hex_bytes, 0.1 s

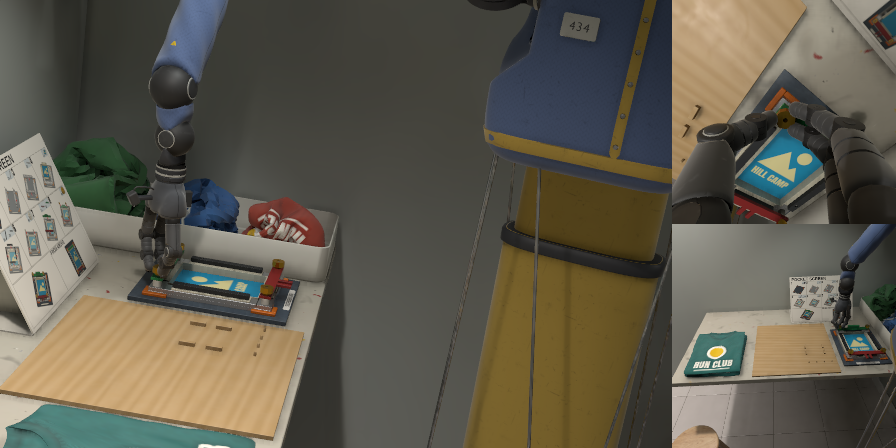R -247 728 2023, -1 100 1, -51 -1 86, 13, tips 0 -20 176, 15 16 178, -15 16 178. Camera 803, 4 28 96, 99 -15 0

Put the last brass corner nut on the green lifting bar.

8048057FC8067F6A56FFC800800800800800800800800800
